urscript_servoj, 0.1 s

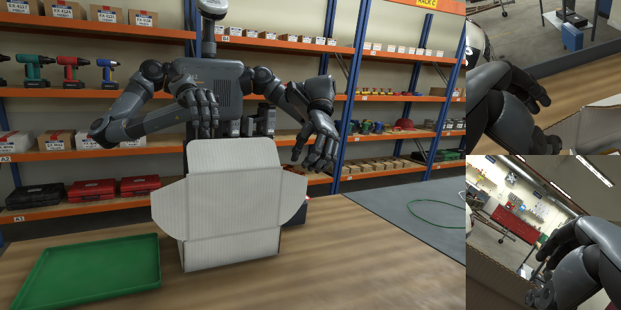R joints 31 38 -41 125 -12 -67 62, 604 -61 328, 65 12 -75, 75 7 66, 38, tips 17 19 124, 26 75 125, 6 74 125, -15 73 121. L joints 31 49 -22 113 48 -70 61, 633 165 256, 5 -47 -88, -99 -11 0, 40, tips 17 -19 123, 26 -75 125, 6 -75 124, -15 -76 121. Torso joints 740. Base. Camera 1167 -127 439, -93 21 -29, 21 98 4
servoj([0.5331, 0.6605, -0.7201, 2.1757, -0.2110, -1.1688, 1.0887]) # right
rq_move(153) # right
set_thumb([0.017, 0.019, 0.124]) # right
set_index([0.026, 0.075, 0.125]) # right
set_middle([0.006, 0.074, 0.125]) # right
set_ring([-0.015, 0.073, 0.121]) # right
servoj([0.5430, 0.8525, -0.3918, 1.9713, 0.8433, -1.2260, 1.0561]) # left
rq_move(149) # left
set_thumb([0.017, -0.019, 0.123]) # left
set_index([0.026, -0.075, 0.125]) # left
set_middle([0.006, -0.075, 0.124]) # left
set_ring([-0.015, -0.076, 0.121]) # left
set_torso([0.740])
set_base([0.000, 0.000, 0.0000])

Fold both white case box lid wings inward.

servoj([0.5243, 0.7549, -0.5402, 2.1885, 0.2190, -1.1433, 1.0076]) # right
rq_move(149) # right
set_index([0.026, 0.076, 0.125]) # right
set_middle([0.006, 0.075, 0.125]) # right
set_ring([-0.015, 0.075, 0.121]) # right
servoj([0.5435, 0.8518, -0.3927, 1.9696, 0.8432, -1.2257, 1.0556]) # left
rq_move(148) # left
set_thumb([0.016, -0.018, 0.124]) # left
set_index([0.026, -0.074, 0.125]) # left
set_ring([-0.016, -0.075, 0.121]) # left
set_base([0.000, 0.000, -0.0007])
